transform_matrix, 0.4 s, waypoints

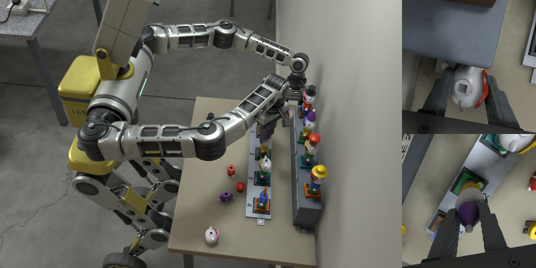R 507 34 127, 0 0 -100, -68 -74 0, 25. L 597 219 32, 2 -34 -94, -100 -5 -1, 37. Base. Camera 432 -844 1110, -11 64 -76, 99 17 0
right matrix: 0.735 -0.678 0.003 0.507 -0.678 -0.735 -0.001 0.034 0.003 -0.001 -1.000 0.127; gripper: 0.025
left matrix: 0.040 -0.999 0.023 0.597 -0.938 -0.045 -0.344 0.219 0.345 -0.007 -0.939 0.032; gripper: 0.037
base: 0.000 0.000 0.000

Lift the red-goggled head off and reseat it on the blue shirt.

right matrix: 0.744 -0.668 -0.004 0.508 -0.668 -0.744 0.005 0.034 -0.006 -0.001 -1.000 0.130; gripper: 0.000
left matrix: 0.042 -0.999 0.020 0.597 -0.938 -0.046 -0.342 0.220 0.343 -0.004 -0.939 0.024; gripper: 0.000
